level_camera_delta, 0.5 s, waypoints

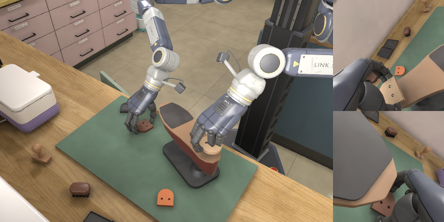R -79 693 665, 0 100 0, -76 0 -65, 59, tips 15 10 124, 24 84 126, 6 84 125, -10 40 66, -21 39 60. L 109 539 463, 0 100 0, 85 0 52, 51, tips 15 -13 125, 24 -79 126, 6 -79 125, -10 -42 60, -22 -41 54. Base. Camera 718, 0 69 73, 100 0 0

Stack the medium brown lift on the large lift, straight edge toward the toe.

R500500500500501500488t500506500i500492500m500494500r500500500l500500499 L500518500500500500485t500492499i500504500m500503499r500500499l500500499 B500500500
